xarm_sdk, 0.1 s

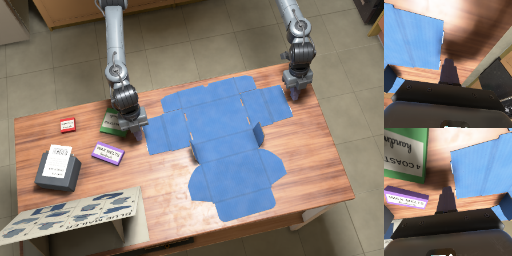R 471 -310 40, 28 0 -96, 0 100 0, 0. L 466 290 40, 27 0 -96, -1 100 0, 0. Base. Camera 1029 -225 1343, -38 8 -92, 25 97 -2
right.set_servo_cartesian([471.4, -310.2, 39.8, 179.9, 16.0, -179.8])
right.set_gripper_position(0)
left.set_servo_cartesian([465.7, 290.3, 39.6, 179.9, 16.0, -179.6])
left.set_gripper_position(0)
base.move(0.0, 0.0, 0.0)

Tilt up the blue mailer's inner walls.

right.set_servo_cartesian([472.1, -310.9, 35.8, 179.9, 16.0, -179.8])
left.set_servo_cartesian([465.7, 288.9, 35.6, 179.9, 16.0, -179.6])
base.move(0.0, 0.1, 0.0)
